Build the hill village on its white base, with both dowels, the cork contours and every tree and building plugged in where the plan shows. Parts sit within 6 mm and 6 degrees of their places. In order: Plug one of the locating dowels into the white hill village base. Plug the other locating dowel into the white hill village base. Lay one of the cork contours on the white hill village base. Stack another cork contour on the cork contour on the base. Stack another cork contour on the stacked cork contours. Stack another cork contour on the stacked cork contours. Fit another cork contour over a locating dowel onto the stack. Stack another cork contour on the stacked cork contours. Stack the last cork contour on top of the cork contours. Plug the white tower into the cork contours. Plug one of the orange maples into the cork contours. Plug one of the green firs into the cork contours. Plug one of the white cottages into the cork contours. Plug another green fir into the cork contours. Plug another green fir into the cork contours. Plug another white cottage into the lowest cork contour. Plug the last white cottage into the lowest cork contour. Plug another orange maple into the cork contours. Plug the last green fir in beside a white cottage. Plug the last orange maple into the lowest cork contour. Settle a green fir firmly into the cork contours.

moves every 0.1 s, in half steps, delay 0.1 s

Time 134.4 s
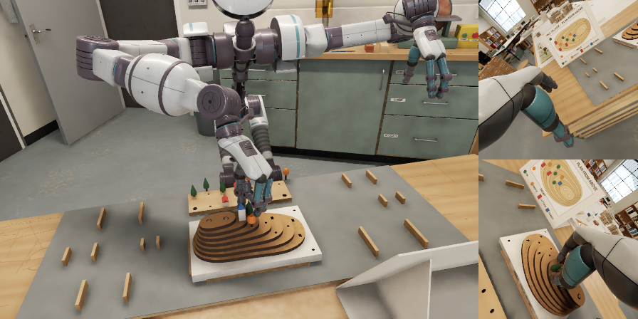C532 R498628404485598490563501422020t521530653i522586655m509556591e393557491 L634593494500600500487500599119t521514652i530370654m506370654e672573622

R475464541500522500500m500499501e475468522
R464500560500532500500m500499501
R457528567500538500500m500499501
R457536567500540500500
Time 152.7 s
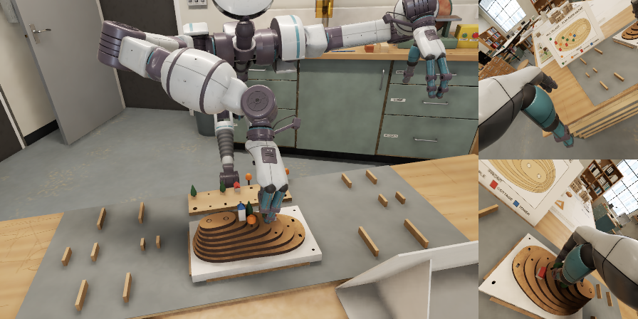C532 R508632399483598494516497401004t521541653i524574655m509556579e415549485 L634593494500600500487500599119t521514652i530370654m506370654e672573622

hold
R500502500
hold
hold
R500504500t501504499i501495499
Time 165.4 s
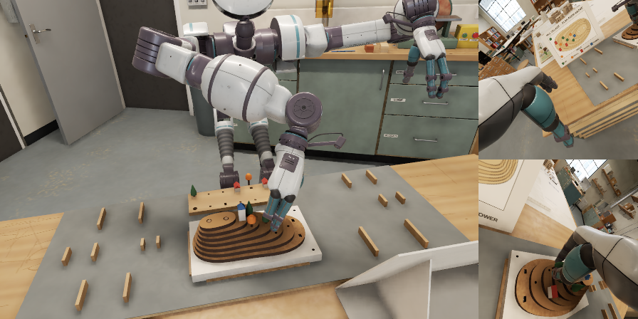C532 R514633393475597498465489407003t522541653i524574656m509555584e440553479 L634593494500600500487500599119t521514652i530370654m506370654e672573622

R502514501
R502514501502500501500
R499514502
R499514502
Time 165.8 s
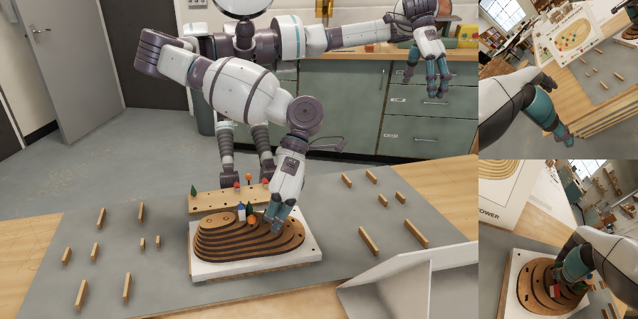C532 R514635393474597500465490407003t522542653i524574656m509555584e441555479 L634593494500600500487500599119t521514652i530370654m506370654e672573622

hold
hold
hold
Rt500505499i500496499
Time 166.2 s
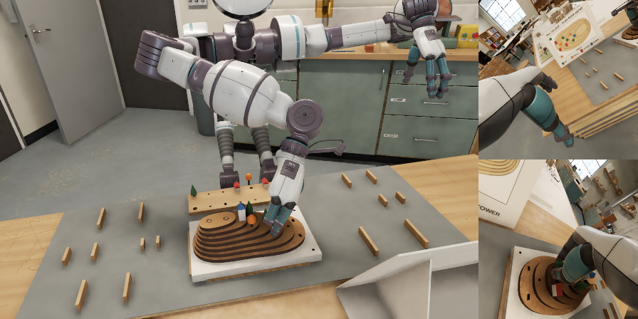C532 R514637393474597500465490407002t522542653i524574655m509555584e441556478 L634593494500600500487500599119t521514652i530370654m506370654e672573622

Rt500502500i500499500
R499502497t500499500i500501500
hold
R500502500t500499500i500501500
Rt500499500i500501500
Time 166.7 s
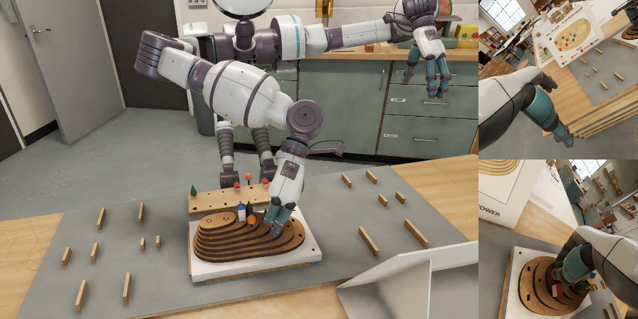C532 R514637393474597500465491407005t522540653i524576656m509555584e441556478 L634593494500600500487500599119t521514652i530370654m506370654e672573622

Rt500497500i499503500
Rt500492500i499508499m500500502
Rt500494500i499506499m500500503
Rt500497500m500501504
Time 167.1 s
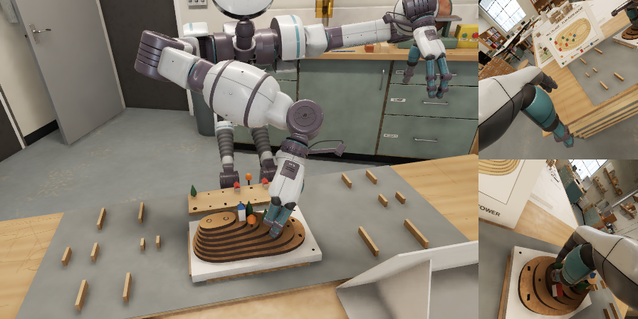C532 R514637393474597500465490407012t521535653i523581655m509555585e441556478 L634593494500600500487500599119t521514652i530370654m506370654e672573622

Rt500499500i500501500m500501504
Ri500499500m500500503
Rm499500503
hold
Rm500500502
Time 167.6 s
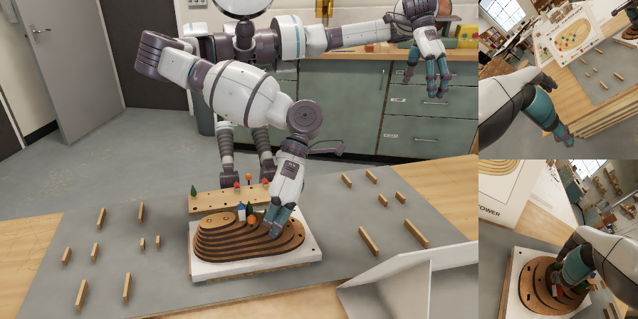C532 R514637393474597500465490407015t521534653i523582655m508555590e441556478 L634593494500600500487500599119t521514652i530370654m506370654e672573622

hold
Rm500499502
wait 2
R500482500t500496500i499504500
R500462500t500494500i499505500
R499438504t500496500
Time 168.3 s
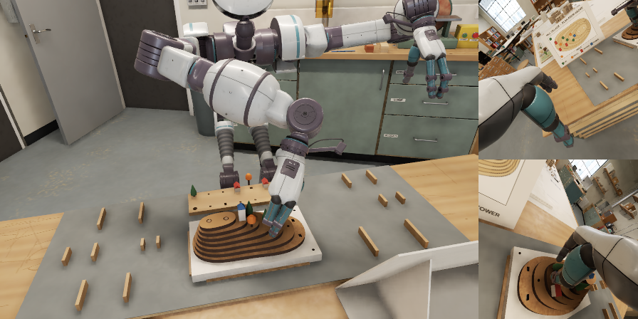C532 R514635393474597500465490407017t521532653i523584655m508554593e441555478 L634593494500600500487500599119t521514652i530370654m506370654e672573622

R499428516501498498500i500502500
R497440547502490497500
R493466582504482498500e436454519
R490490600504480498500
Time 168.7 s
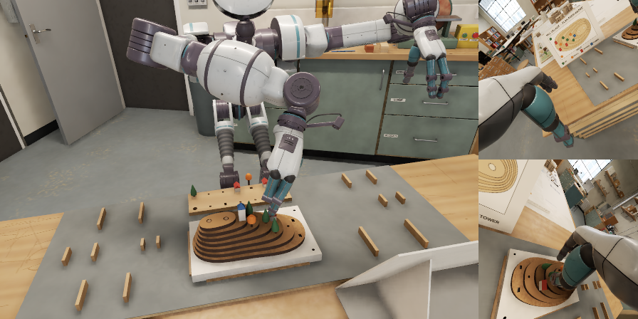C532 R513623399476597499470491405021t521529653i523586655m508554593e436548481 L635593494500600500487500599119t521514652i530370654m506370654e672573622

R491502605505478496500
R491516605508478496500
R492522604508478496500
R493528602508480496500
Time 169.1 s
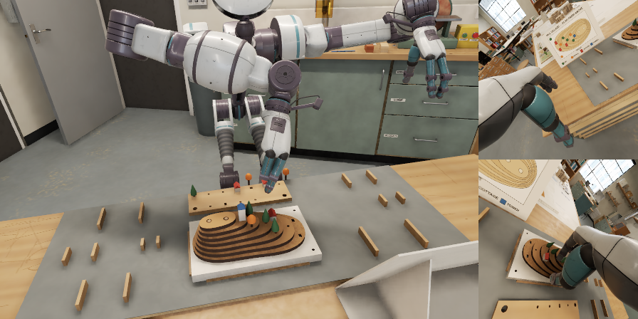C532 R512623421478598497485494401021t521529653i523586655m508554593e422542485 L634593494500600500487500599119t521514652i530370654m506370654e672573622

R493532602507480497500
R491536598507480497500e456504511
R492542594507480497500
R494546580507482497500
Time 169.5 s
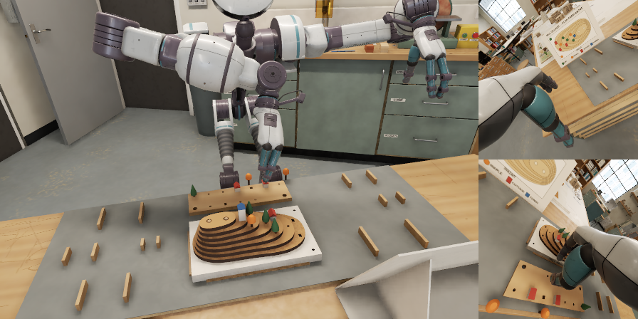C532 R511630442481598497500497400021t521529653i523586655m508554593e411543488 L634593494500600500487500599119t521514652i530370654m506370654e672573622

R496546563507486497500
R497544539504492498500
R500538522
R499524509503498499500
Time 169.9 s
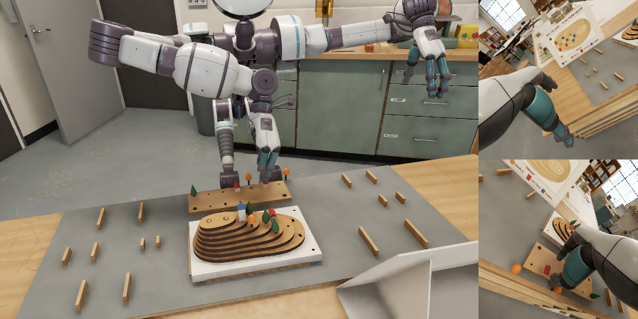C532 R510639453483598497509499400021t521529653i523586655m508554593e406547488 L634593494500600500487500599119t521514652i530370654m506370654e672573622

hold
hold
hold
R506512502500502500500
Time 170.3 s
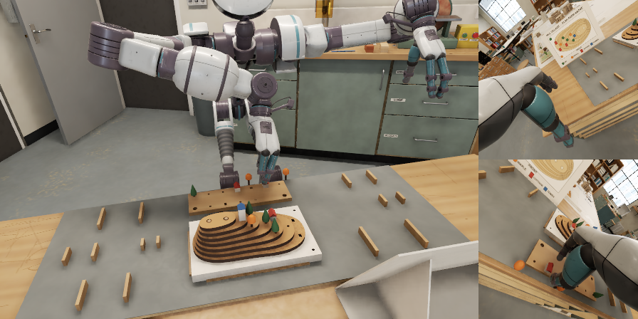C532 R510641454483599498510500400021t521529653i523586655m508554593e406549488 L634593494500600500487500599119t521514652i530370654m506370654e672573622

R511522502
R508526503e519504494
R504522501e511504495
R502512501
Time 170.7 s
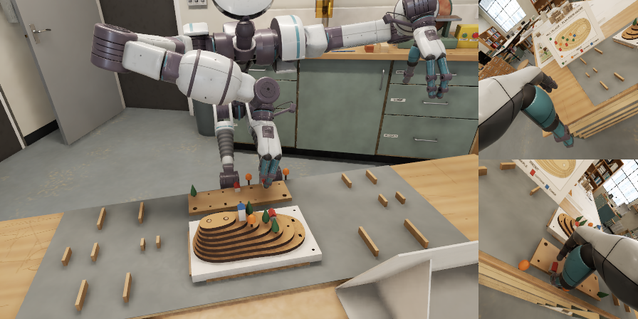C532 R512645455483599499509500400021t521529653i523586655m508554593e409550486 L635593494500600500487500599119t521514652i530370654m506370654e672573622

hold
hold
hold
Rt500503500i500498500
Rt500506500i500495500
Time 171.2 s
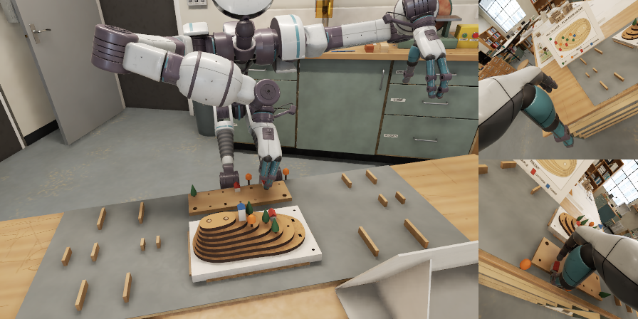C532 R512646455483599499509500400021t521529653i523586655m508554593e409551486 L634593494500600500487500599119t521514652i530370654m506370654e672573622

Ri500495500
Rt500505500i500495500
Rt500504500i501495500
Rt500504500i501495500
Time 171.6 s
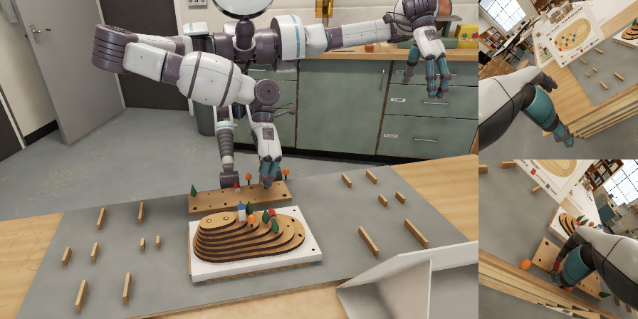C532 R512646455483599499509500400012t521535653i523581655m508554593e409551486 L634593494500600500487500599119t521514652i530370654m506370654e672573622

Rt500504500i501494500
Rt500501499i500498499
Rt500505498i500495498m500500498
Rt501508497i501492497m500499496
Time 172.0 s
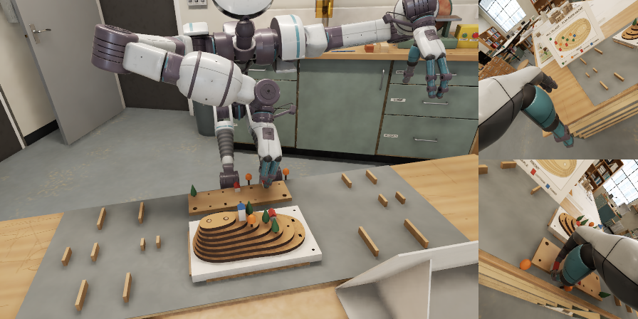C532 R512646455483599499509500400009t521537653i524578655m508554593e409551486 L634593494500600500487500599119t521514652i530370654m506370654e672573622

Rt501509498i501491498
Rm500500496
Rm500500496
Rm500500496
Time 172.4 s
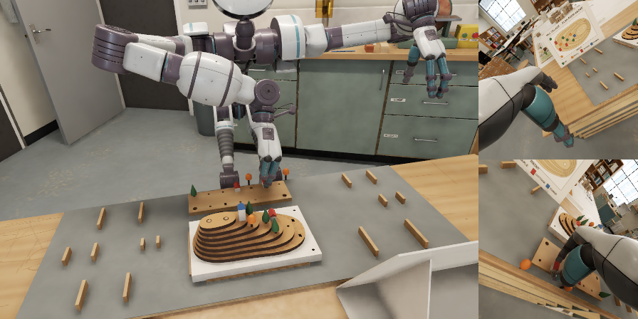C532 R512646455483599499509500400008t521538653i523577655m508554588e409551486 L634593494500600500487500599119t521514652i530370654m506370654e672573622

Rm500500496
R500498500
R500480500m500500496
R501460496
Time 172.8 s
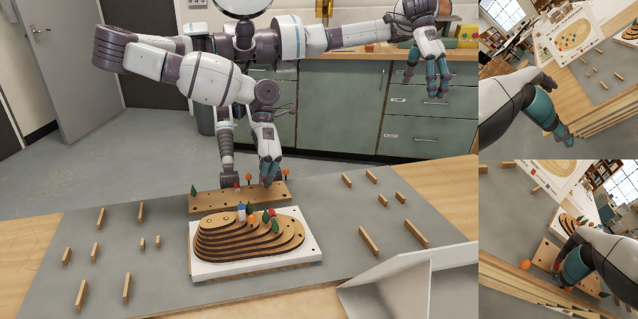C532 R512645455483599499509500400008t521538653i523577655m509554583e409551486 L634593494500600500487500599119t521514652i530370654m506370654e672573622

R509444472m500500497
R517440444m500501498
R526448416
R531460400m500502498e533488494
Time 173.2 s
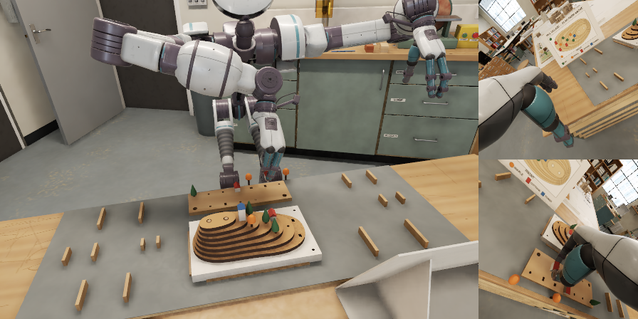C532 R514634447483598499509500400008t521538653i523577655m509555580e409546487 L634593494500600500487500599119t521514652i530370654m506370654e672573622

R532472393e540492491
R531478390
R531484390498498499500
R534490390
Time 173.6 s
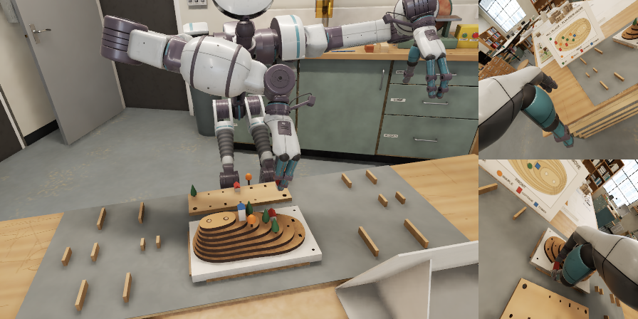C532 R520628424482598500509501400009t521538653i523577655m509556578e417545485 L635593494500600500487500599119t521514652i530370654m506370654e672573622

R532500389
R532508393
R526522411
R520532431
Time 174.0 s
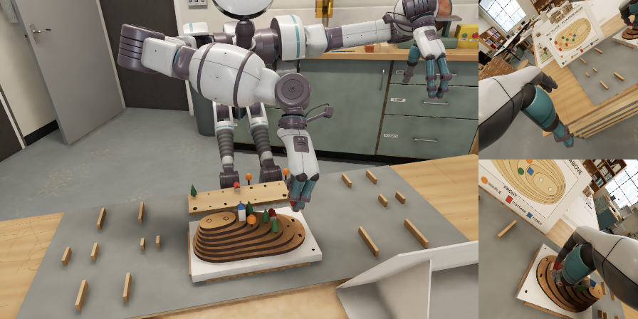C532 R527629402483598500509502400009t521538653i523577655m509556578e429551481 L634593494500600500487500599119t521514652i530370654m506370654e672573622

R511538459
R502534482e509514497
R499522497
hold
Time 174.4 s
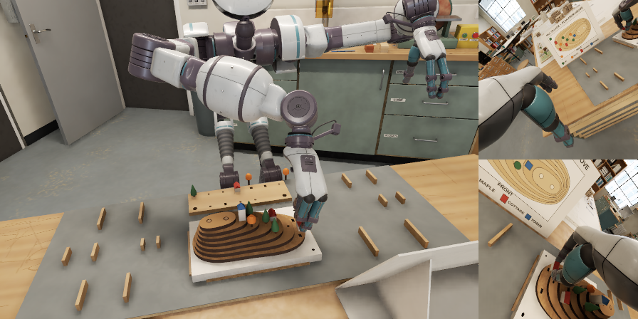C532 R528636395483598500509501400009t521538653i523577655m509556578e436556479 L634593494500600500487500599119t521514652i530370654m506370654e672573622

hold
hold
R501508498
R501512498499500502500
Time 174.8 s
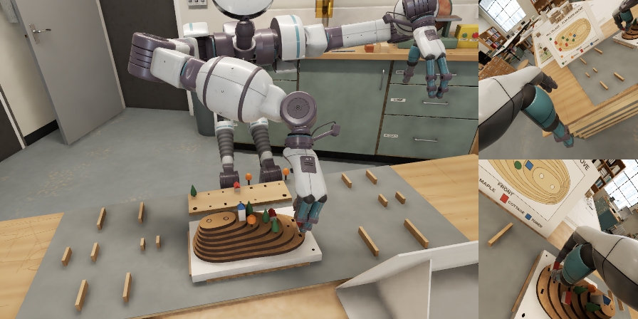C532 R528636395483599499510500400009t521538653i523577655m509556578e436556479 L634593494500600500487500599119t521514652i530370654m506370654e672573622

R500514500
R500512500
R500514500
R500512500
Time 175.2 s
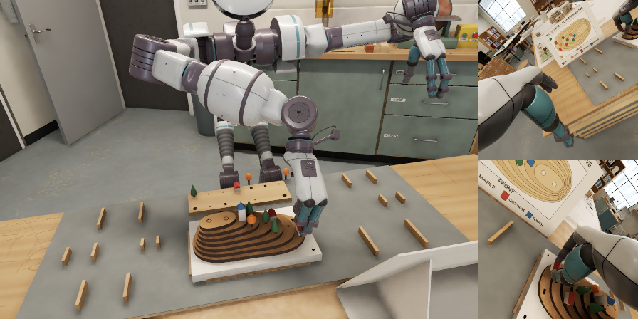C532 R529639394482598498510500400009t521538653i523577655m509556578e436557478 L635593494500600500487500599119t521514652i530370654m506370654e672573622

R500508500
hold
hold
hold
R500504500t501504499i501496499
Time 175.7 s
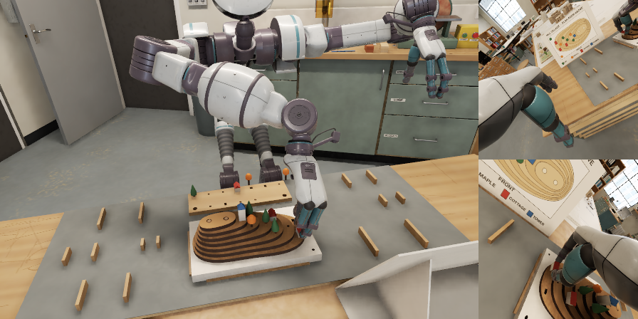C532 R529640394482598498510500400009t521538653i523577655m509556578e436558478 L634593494500600500487500599119t521514652i530370654m506370654e672573622

R500506500t500499500i500499500
R500506500i500501500
hold
R500502500t500499500i500501500
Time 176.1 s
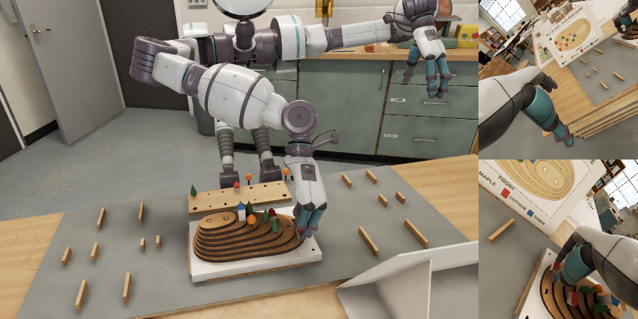C532 R529641394482598498510500400011t521536653i523579655m509556578e437559478 L634593494500600500487500599119t521514652i530370654m506370654e672573622

Ri500501500
Rt500495500i499505500m500500501
Rt500495500i499506500m500500502
Ri499504500m500499505
R500496500t500501500i500501500m500500509
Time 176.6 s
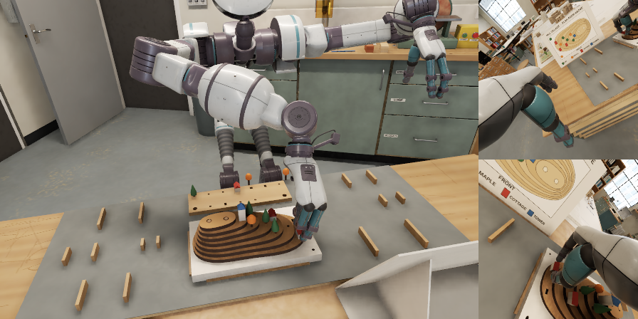C532 R529641394482598498510500400017t521532653i523583655m509556579e437559478 L634593494500600500487500599119t521514652i530370654m506370654e672573622

R500482500t500498500i500502499m500499506
R498464503m500499508
R486448517
R474442535i500501500m500499504
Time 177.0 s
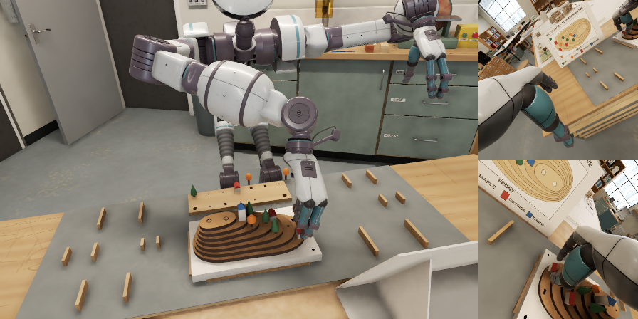C532 R528638395482598498510500400020t521530653i523586654m509555588e436557478 L634593494500600500487500599119t521514652i530370654m506370654e672573622

R458450558m500500502
R444470575m500500502
R435486584e415470525
R436494587e419474527
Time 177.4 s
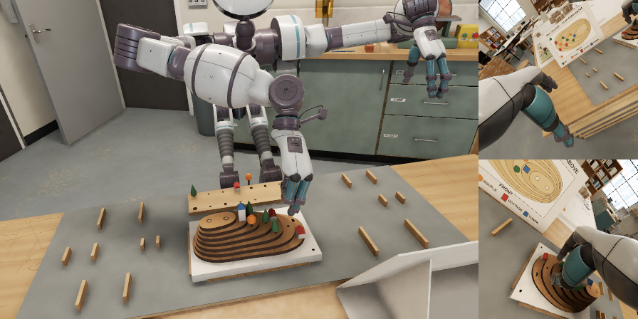C532 R521628406482598497510499400021t521529653i523587654m509554592e423550482 L635593494500600500487500599119t521514652i530370654m506370654e672573622

R438500588e420482528
R436508587e423492528
R434512586e425496529
R436516587e429500529
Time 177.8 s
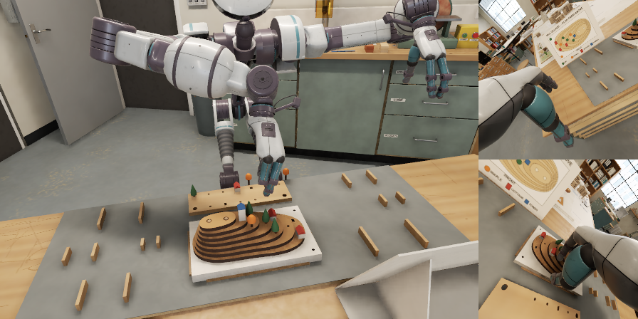C532 R508627424483598497510499400021t521529653i523587654m509554593e406546489 L635593494499600500487500599119t521514652i530370654m506370654e672573622

R437524585e434500530
R440530580
R450536570
R459540557
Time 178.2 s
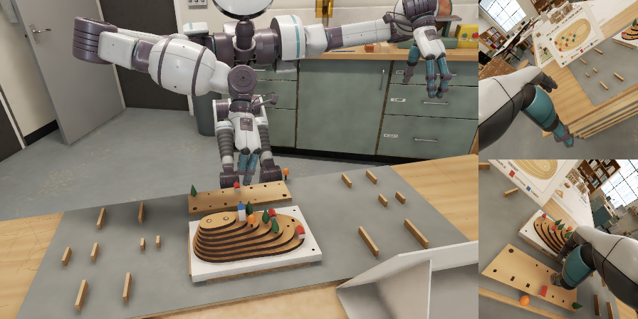C532 R495631442483598497510499400021t521529653i523587654m509554593e392546495 L634593494500600500487500599119t521514652i530370654m506370654e672573622

R472542537
R486538520
R494524508
hold
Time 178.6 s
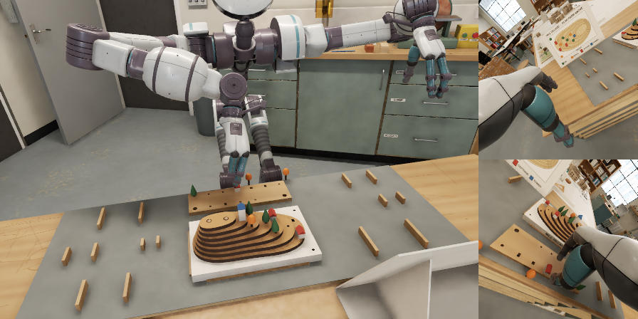C532 R489640451482598498510499400021t521529653i523587654m509554593e386551497 L634593494500600500487500599119t521514652i530370654m506370654e672573622

hold
hold
R506512499
R510524500
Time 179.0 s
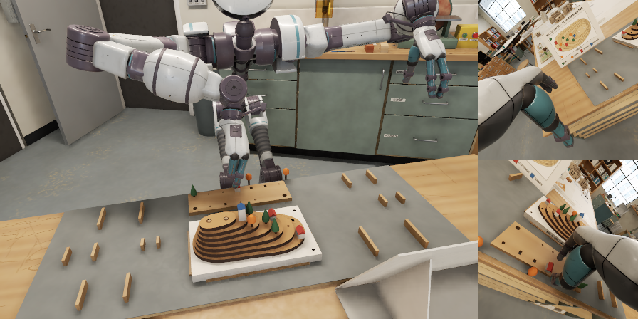C532 R489640451482598498510500400021t521529653i523587654m509554593e385551497 L634593494500600500487500599119t521514652i530370654m506370654e672573622

R507528500
R503522499498500499500e503508495
R499512502e501502498 Le500504500
hold
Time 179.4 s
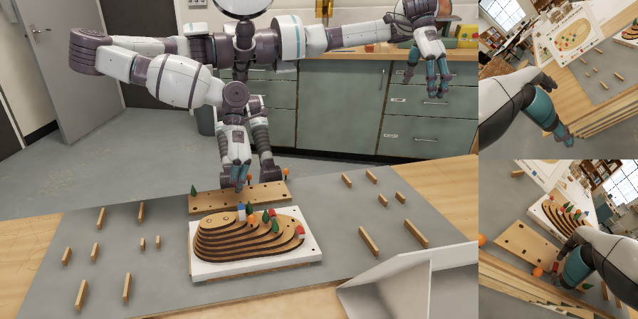C532 R490645451482598498510500400021t521529653i523587654m509554593e387553496 L635593494500600500487500599119t521514652i530370654m506370654e672573622

hold
hold
Rt501501500
Rt500504500i500497500
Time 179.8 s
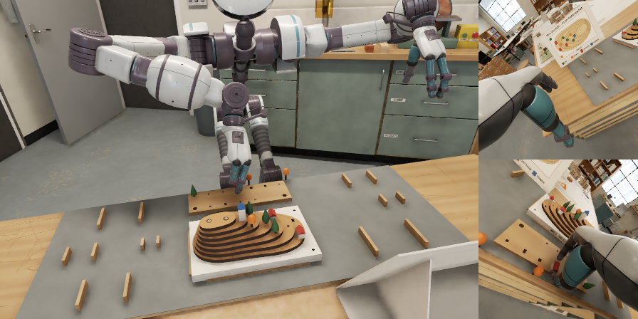C532 R490646451483598497510499400021t521529653i523587654m509554593e387553496 L634593494500600500487500599119t521514652i530370654m506370654e672573622

hold
Rt500504500i500497500
Rt500503500i500497500
Rt500503500i500497500
Rt500503500i500497500
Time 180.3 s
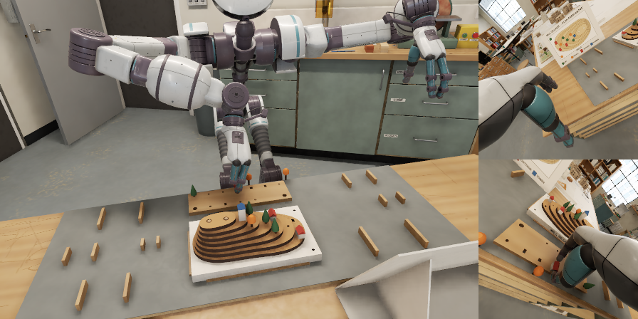C532 R490646451483598497510499400014t521534653i523584654m509554593e387553496 L634593494500600500487500599119t521514652i530370654m506370654e672573622

Rt500503500i500497500
Rt500503500i500497500
Rt500503500i500497500
Rt500499500i500501500
